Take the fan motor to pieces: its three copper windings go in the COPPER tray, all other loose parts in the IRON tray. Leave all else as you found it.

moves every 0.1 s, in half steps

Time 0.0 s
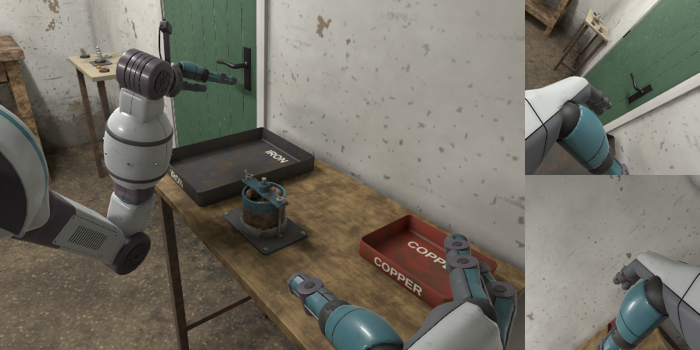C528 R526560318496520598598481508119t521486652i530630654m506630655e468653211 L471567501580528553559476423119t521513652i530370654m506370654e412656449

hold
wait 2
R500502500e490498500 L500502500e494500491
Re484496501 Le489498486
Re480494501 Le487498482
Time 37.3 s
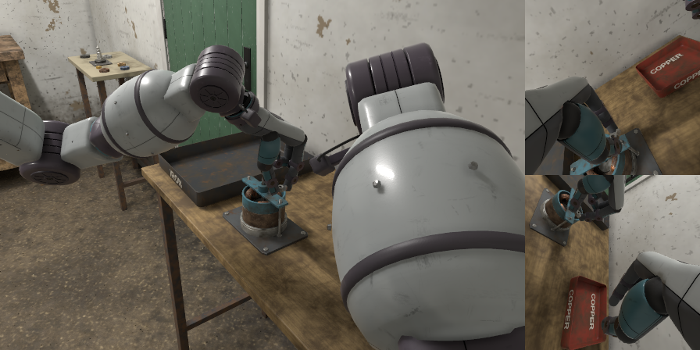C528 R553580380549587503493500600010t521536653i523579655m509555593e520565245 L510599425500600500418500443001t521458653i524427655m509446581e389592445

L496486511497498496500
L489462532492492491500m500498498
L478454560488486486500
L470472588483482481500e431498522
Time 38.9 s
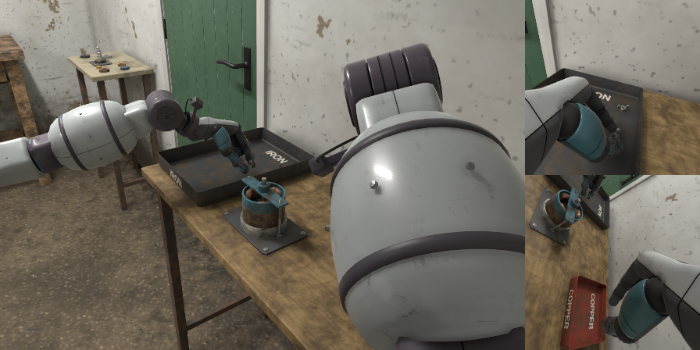C528 R553579380550587504492500600010t521536653i523579655m509555593e520565245 L489621488557577471454501411002t522458654i524427655m509444578e341601437

L495556509494492491500t502494498i501506498
L500528500497496496500t499500500i500501500
L502508498t500501500i500499500
hold
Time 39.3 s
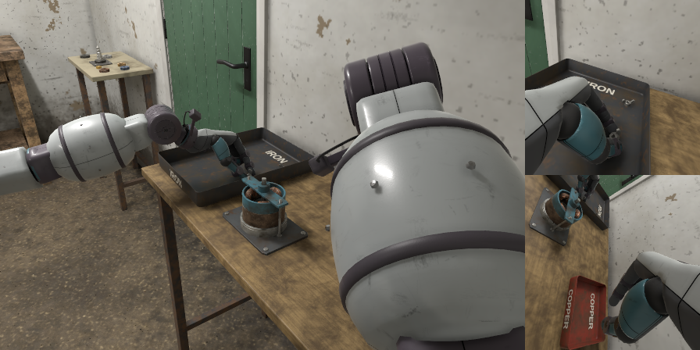C528 R553579379550586504493500600010t521536653i523579655m509555593e520565245 L489626489560574471456500410004t521460654i524426656m509444578e340603433

Lt500501500i500499500
hold
Lt500505499i499495499m500500501
Lt500507499i499493499m500500502
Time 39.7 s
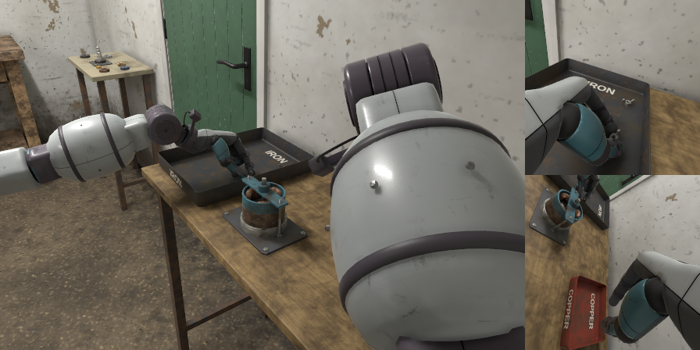C528 R553579380550586503493500600010t521536653i523579655m509555593e520565245 L489627489560574471456500410008t521462653i524423655m509444579e341603433

Lt500507499i499495499m500501505
Lt500502500m500502509
L502494498t500502500i499498500m500502509
L502464489500504500500t500504500i499495500m499500507
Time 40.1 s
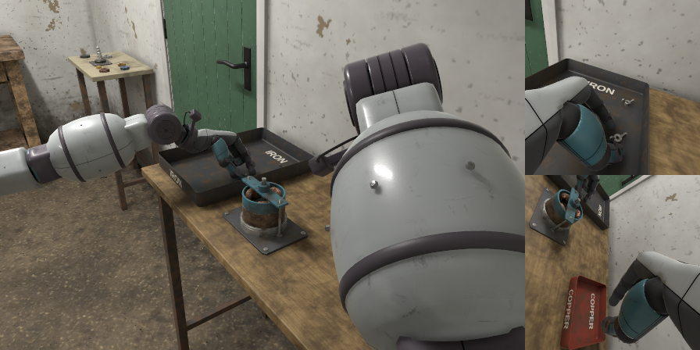C528 R553579380550586503493500600010t521536653i523579655m509555593e520565245 L490626488560574471456500410014t521467653i523418655m509446589e341603433

L506432477500510500500t500505500i499494500m500501504
R500500500 L511416454500516498500m500500503
L515420431500518498500
L518426414498520498500
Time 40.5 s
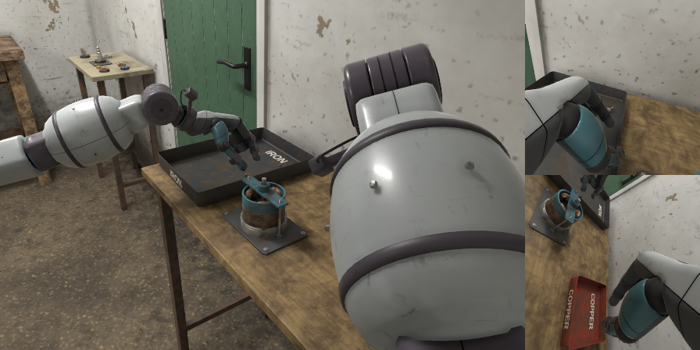C528 R553580380550587503493500600010t521536653i523579655m509555593e520565245 L492610477558574465447501415021t521471653i522412655m509446592e340601437

L521430407498520498500
L523438405498520498500e515492516
L522444401498520498500
L522452399498520498500
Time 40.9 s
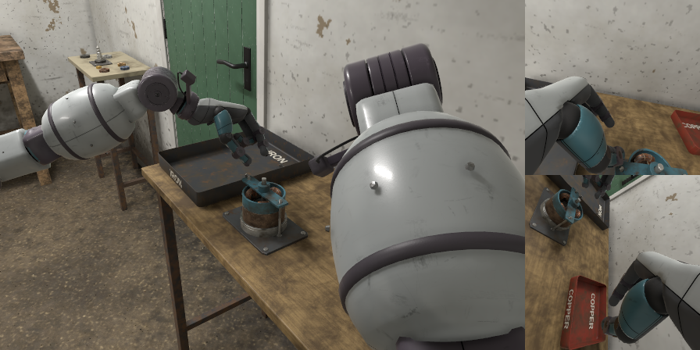C528 R553580380550586503493500600010t521536653i523579655m509555593e520565245 L496597457553573457436500423021t521471653i522412655m509446592e343599439

L523462397498520498500
L521488409498518498500
L517510428498514498500
L510516460498510500500
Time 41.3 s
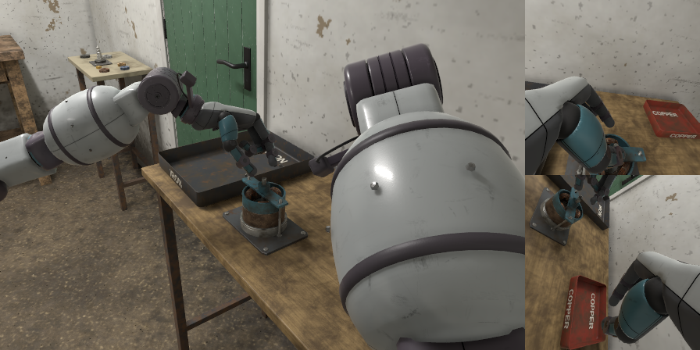C528 R553580379550587503493500600010t521536653i523579655m509555593e520565245 L500596439548572450428500430022t521471653i522412655m509446592e348601438

L504506485
hold
hold
L500520500
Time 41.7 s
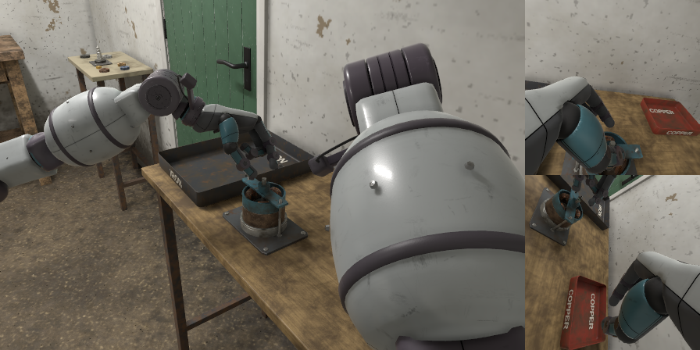C528 R553579380550586503493500600010t521536653i523579655m509555593e520565245 L500596439547572449427500431022t521471653i522412655m509446592e348602437

L500540500
L498552498
L498542500
L498526500
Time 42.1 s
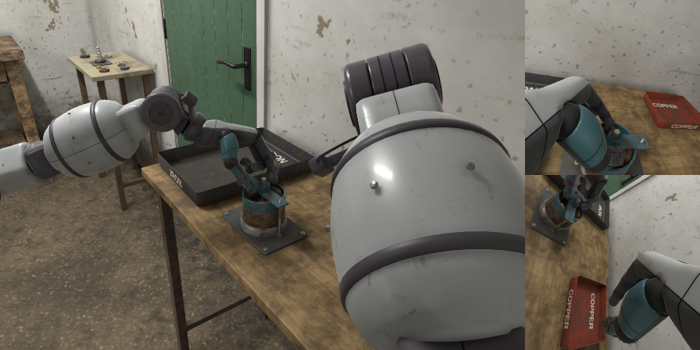C528 R553579380550586504493500600010t521536653i523579655m509555593e520565245 L500605438547572449427500432022t521471653i522412655m509446592e346603435

hold
hold
Lt500498500i500501500
Lt500495500i500504500
hold
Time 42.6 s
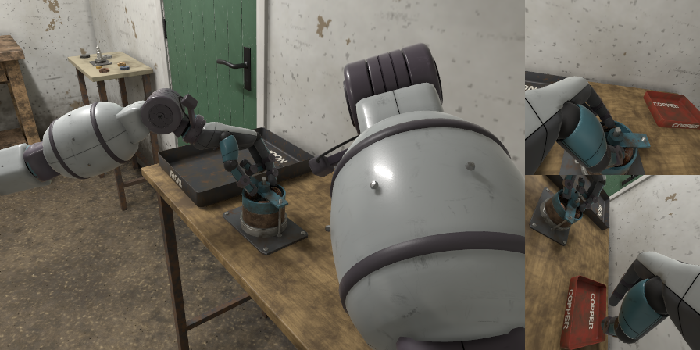C528 R553579380550586504493500600010t521536653i523579655m509555593e520565245 L500606438547572449427500431019t521469653i522414655m509446592e345604434

Lt500496500i501505500
Lt500497500i501505500
Lt500497500i501505500
Lt500497500i500504500
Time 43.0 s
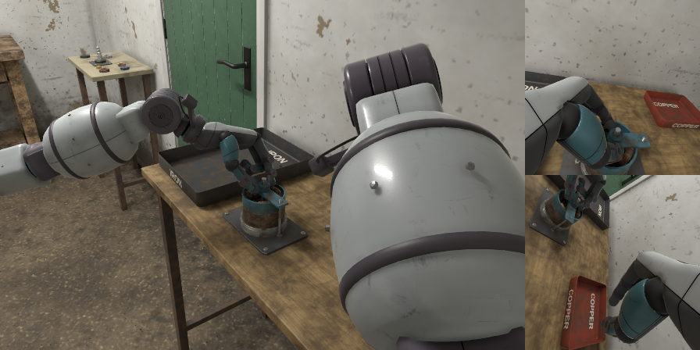C528 R553579380550586504493500600010t521536653i523579655m509555593e520565245 L500606438547572449427500431011t522465653i523420655m509446592e345604434

Lt500497500i500504500
Lt500501500i500501500
Lt500493498i501509497m500500499
Lt502484495i503517494m500500496
Lt502478493i504522492
L500496500m500500496
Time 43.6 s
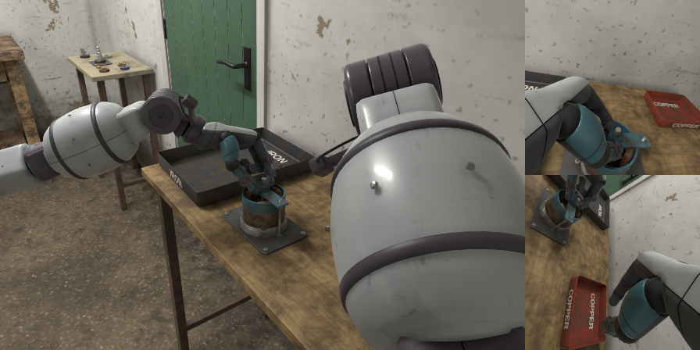C528 R553580380550587503493500600010t521536653i523579655m509555593e520565245 L500606439547572449427500431007t521462652i524423654m509446589e345604434

L500484500m500500496
L502466500m500500496
L500446500m500500496
L500434498
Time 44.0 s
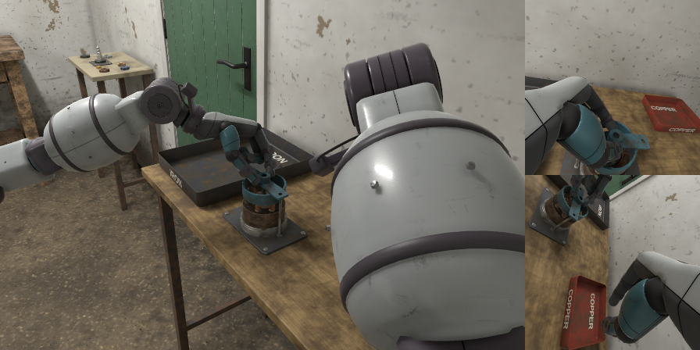C528 R554579380550586504493500600010t521536653i523579655m509555593e520565245 L500599438547572449427500431007t520462652i524423654m509446584e347603436

L500428498t504479494m500500496
L500434498
L500458500
Lt505479494m500499498
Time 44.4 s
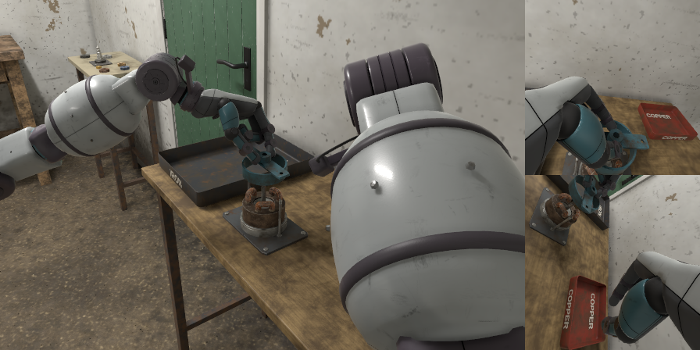C528 R553580380550586503493500600010t521536653i523579655m509555593e520565245 L500588438547572450427500431007t520462653i524423654m509446580e351600440

L498498500
L498496500500500498500
hold
hold
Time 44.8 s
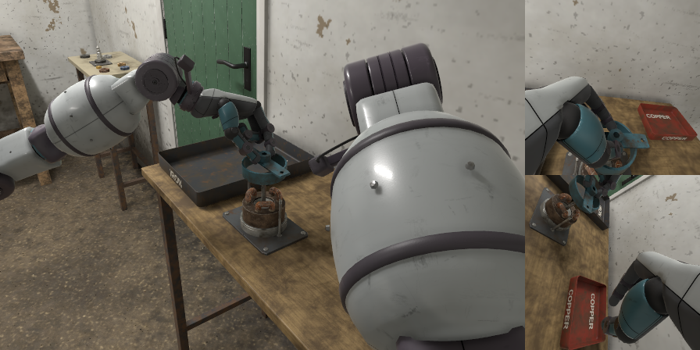C528 R553579380550586504493500600010t521536653i523579655m509555593e520565245 L500588438548572450427500431008t521462653i524423654m509445579e351600440

L499488531500494500500
L497480565500490500500
L496486596500486500500
L494506608500484500500
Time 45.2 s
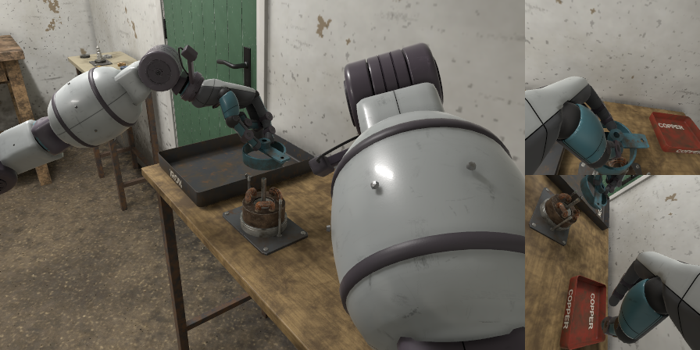C528 R553579380550586504493500600010t521536653i523579655m509555593e520565245 L500585452551572453433500426008t521462653i524423654m509445579e350598443

L495520614500482500500
L494526612500480500500
L496528610500480500500
L496532608502482500500
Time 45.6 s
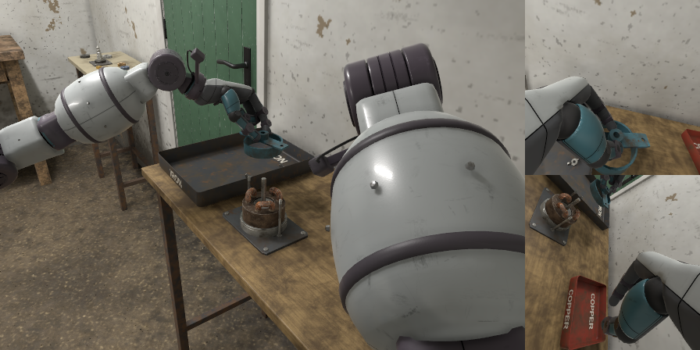C528 R553580380550587504493500600010t521536653i523579655m509555593e520565245 L499591476557572460443499418008t521462653i524423654m509445579e349596445

L496534610502482500500
L494538610502480500500
L494540608500480500500
L495542606500480500500
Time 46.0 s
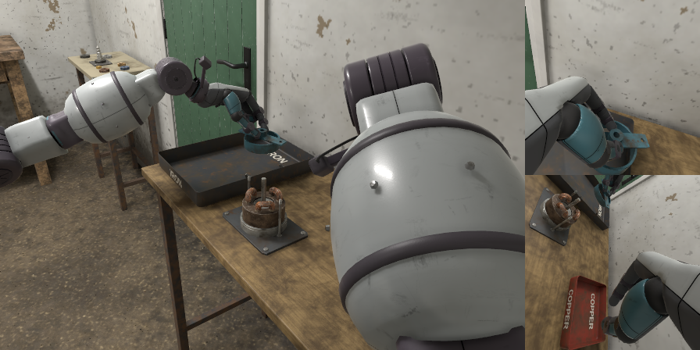C528 R553579380550586503493500600010t521536653i523579655m509555593e520565245 L498599499561572467453499412008t521462653i524423654m509445579e351595446

L497546604502480500500
L497552602502480500500e521496507
L498556598502482500500
L497560590502482500500
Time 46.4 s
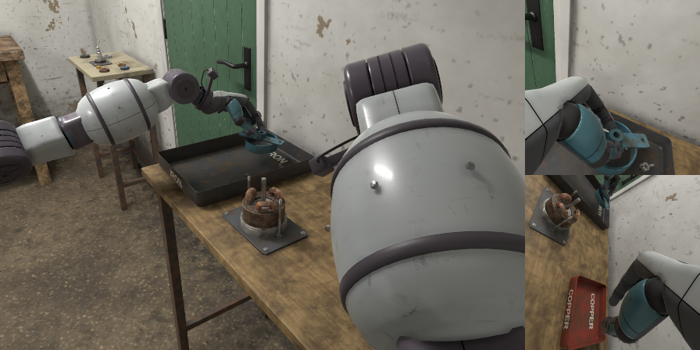C528 R553579380550586503493500600010t521536653i523579655m509555593e520565245 L497610520565572475465500406008t521462653i524423654m509445579e356594448

L498564561502484500500
L499558533502488500500t503484495i502515495
L500536510t501495499i500505499
L500514502t500501500i500499500
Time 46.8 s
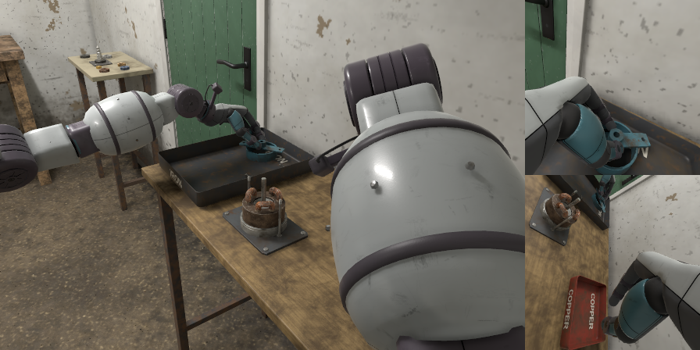C528 R553579380550586504493500600010t521536653i523579655m509555593e520565245 L497620527567571480471500404009t522463653i523422655m509445579e359596446

L500504498500498502500
Lt500501500
Li500500499
Lt500503500i500498500
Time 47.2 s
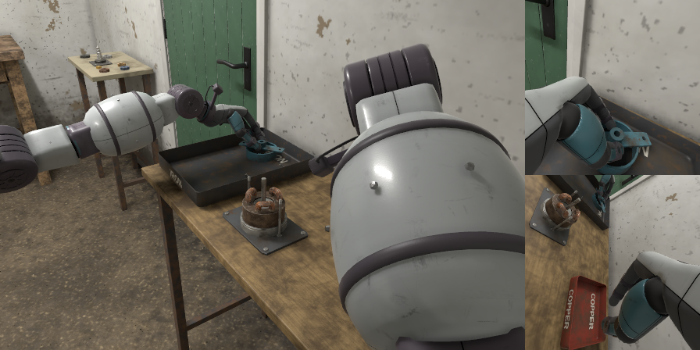C528 R553580380550587503493500600010t521536653i523579655m509555593e520565245 L497620527566572480471500404011t522464653i524420654m509445579e360596445

L500500500t500507500i499493500m500501504
Lt500507500i499493501m500501508
Lt500504500i499496500m500502509
L501482494500500498500m500500508
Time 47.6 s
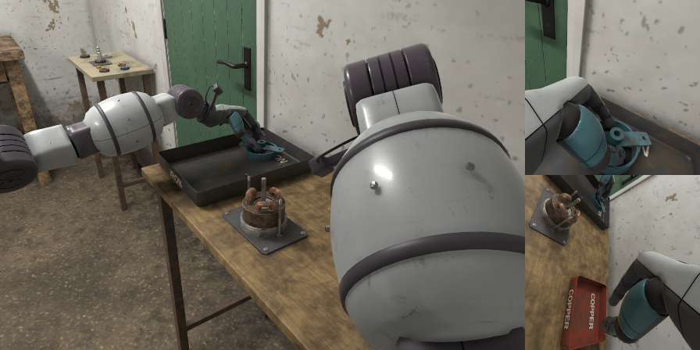C528 R553580380550587504493500600010t521536653i523579655m509555593e520565245 L497620527566572480471500404020t521471653i523414655m509447588e360596445

L501454480499502496500m500499506
L499438456499504494500m500500503
L498440427497504492500m499500502
L500452405497506492500
